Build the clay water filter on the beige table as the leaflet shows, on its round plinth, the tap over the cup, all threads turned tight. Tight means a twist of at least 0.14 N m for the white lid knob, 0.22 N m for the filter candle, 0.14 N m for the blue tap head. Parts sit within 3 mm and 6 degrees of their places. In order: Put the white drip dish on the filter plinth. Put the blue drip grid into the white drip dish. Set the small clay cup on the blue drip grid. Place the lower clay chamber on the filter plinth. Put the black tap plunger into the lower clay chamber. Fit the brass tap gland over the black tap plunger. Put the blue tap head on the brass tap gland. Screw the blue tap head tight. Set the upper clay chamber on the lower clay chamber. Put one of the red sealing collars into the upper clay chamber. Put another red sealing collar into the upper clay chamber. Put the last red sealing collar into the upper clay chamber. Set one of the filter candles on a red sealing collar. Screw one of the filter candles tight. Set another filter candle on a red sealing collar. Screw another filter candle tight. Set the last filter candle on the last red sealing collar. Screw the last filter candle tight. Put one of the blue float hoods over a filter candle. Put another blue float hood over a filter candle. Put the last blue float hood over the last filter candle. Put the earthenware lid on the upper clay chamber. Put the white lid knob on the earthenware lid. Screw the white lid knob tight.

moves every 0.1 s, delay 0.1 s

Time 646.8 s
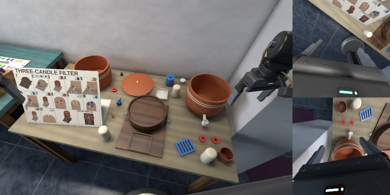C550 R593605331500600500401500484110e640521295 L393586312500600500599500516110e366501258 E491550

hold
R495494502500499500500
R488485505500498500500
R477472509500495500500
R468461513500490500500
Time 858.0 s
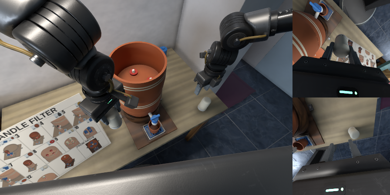C558 R565635344500600500588500547045e614534326 L475602297500600500447500415045e422501307 E493557

L503437504499468500500e484461463
L506440515500469500500e490469468
L509447529500469500500e500478478
R500500500 L512457540500470500500e511485488
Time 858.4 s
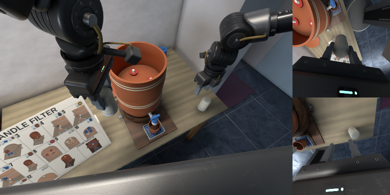C557 R565635344500600500588500547045e614534326 L476577299500600500487500401045e417485293 E493557

L514471544500473500500e519493498
L513485542500477500500e522499504
L513496542501479500500
L513505542501479500500
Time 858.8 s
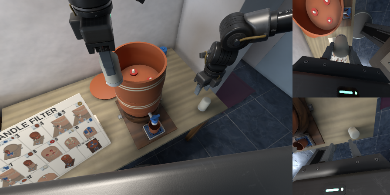C558 R565635344500600500588500547045e614534326 L480564315500600499525499403045e422481290 E493557

L512522541501476501500
L511539538501474501500
L509553529501477500500
L505556517500483500500e507536528
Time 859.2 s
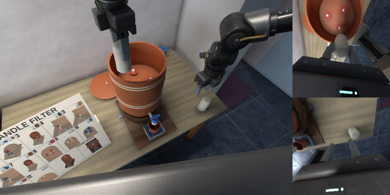C557 R565635344500600500588500547045e614534326 L485571331499600499555500416045e432488299 E493557

L501548506500490500500e502529521
L500535500501496500500e500521514
L500519498e499512507
hold
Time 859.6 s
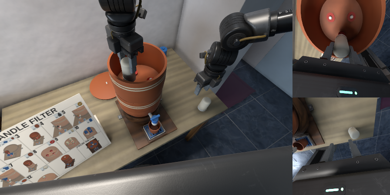C558 R565635344500600500588500547045e614534326 L486590335499600499568500427045e434500308 E493557

hold
hold
hold
hold
hold
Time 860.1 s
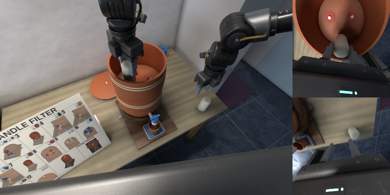C558 R565635344500600500588500547045e614534326 L486592335499600500568500427045e434501308 E493557

L501505500
L501511500
L500515500
L500515500500499499500
L500514500
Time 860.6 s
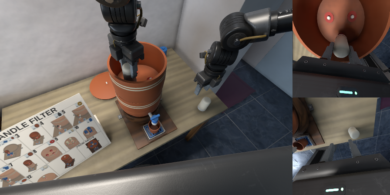C558 R565635344500600500588500547045e614534326 L487595335499600500568500427045e434504310 E493557

L500511499500500500500
L500506500
hold
hold
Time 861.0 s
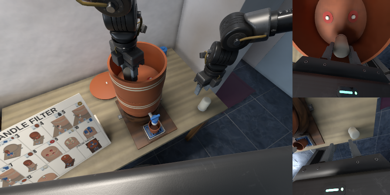C558 R565635344500600500588500547045e614534326 L487600335500600500568500427045e434507312 E493557

hold
L499502499
L498505499
L499507499
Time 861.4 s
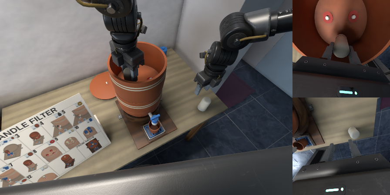C558 R565635344500600500588500547045e614534326 L487601335500600500568500427045e434507312 E493557

L499507500
hold
hold
hold
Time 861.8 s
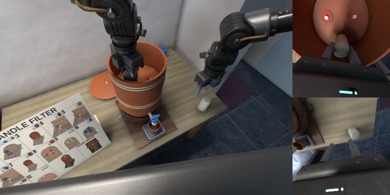C558 R565635344500600500588500547045e614534326 L486603335500600500568500427045e434509313 E493557

L500500500500524500500e503494497
L500500499500548500500
L500500499500561499500e507487494
L500500499499563499500
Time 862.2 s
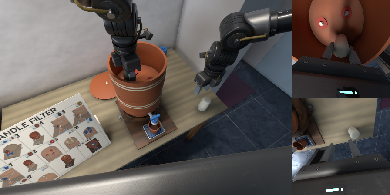C558 R565635344500600500588500547045e614534326 L486603335500600500534500406045e435507312 E493557

L500500499499563499500
L500500499499563500500e508488493
L500500499499562500500
L500500499499562500500e509488492
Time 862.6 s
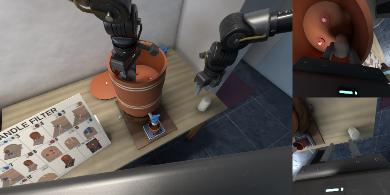C558 R565635344500600500588500547045e614534326 L487603335500600500451500413045e438503309 E493557

L500500499499563500500
L499500499499563500500
L499500499499563500500
L499500499499563500500e504496497
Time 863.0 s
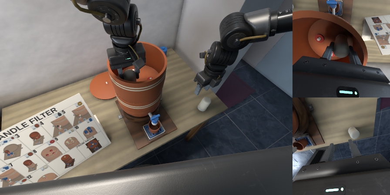C558 R565635344500600500588500547045e614534326 L486603335500600500402500481045e441498306 E493557

L499500499499563500500e500501501
L499500499499563500500
L499500499499562500500e500501501
L499500499499562500500
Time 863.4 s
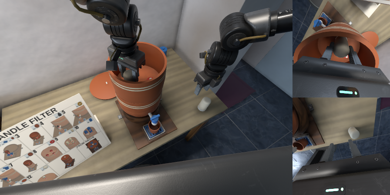C558 R565635344500600500588500547045e614534326 L487603335500600500422500562045e442497306 E493557

L499500499499563500500e499502501
L499500499499563500500
L499500499499562500500e498503502
L499500499499563500500
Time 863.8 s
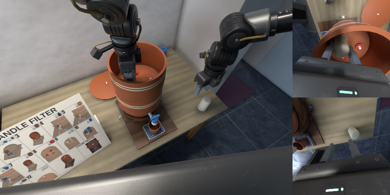C558 R565635344500600500588500547045e614534326 L486603335500600500496500600045e442497305 E493557

L499500499499563500500e499503502
L499500499499563500500
L499500499499563500500
L499500500499559500500
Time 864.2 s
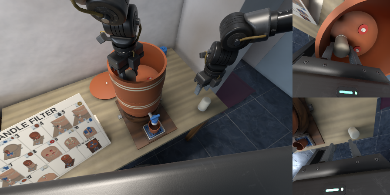C558 R565635344500600500588500547045e614534326 L486603335500600500573500568045e442497305 E493557

L499500500499539500500
L499500500500517500500
hold
hold
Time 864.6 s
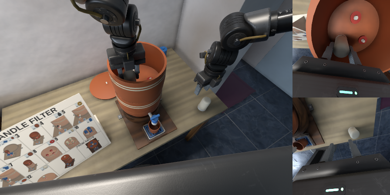C558 R565635344500600500588500547045e614534326 L486603335500600500596500529045e444495304 E493557

hold
L499500500500499500510
hold
hold
hold
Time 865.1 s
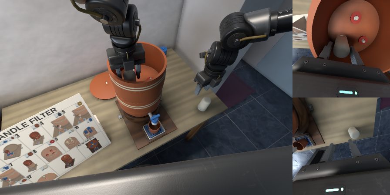C558 R565635344500600500588500547045e614534326 L486603335500600500596500529055e444495304 E493557

L500500499500488500500
L500500499500466501500
L500500500500448500500
L500500500500440500500
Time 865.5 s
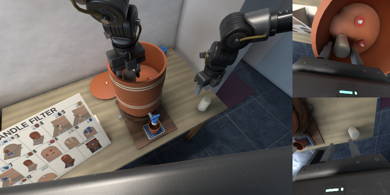C557 R565635344500600500588500547045e614534326 L486603335500600500583501555055e443496305 E493557

L500500500500440500500
L500500500500440500500
L500500500500440500500e493509506
L500500500500440500500
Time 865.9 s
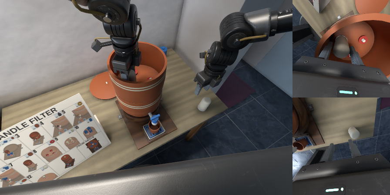C558 R565635344500600500588500547045e614534326 L486603335500600500515500599055e439500308 E493557

L500500500500440501500
L500500500500440500500
L500500500500439500500
L500500500500440500500
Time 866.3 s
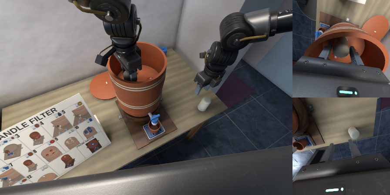C558 R565635344500600500588500547045e614534326 L486603335500600499437501578055e436505310 E493557

L500500499500440501500e496509505
L500500500500440501500
L500500500500440501500
L500500500500439500500
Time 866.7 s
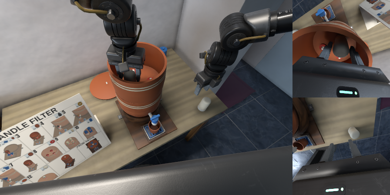C557 R565635344500600500588500547045e614534326 L486604335500600500400500507055e434509313 E493557

L499500500500440500500e495510504
L499500500500440500500
L500500499500440501500e499505502
L501500499500439501500e501501500
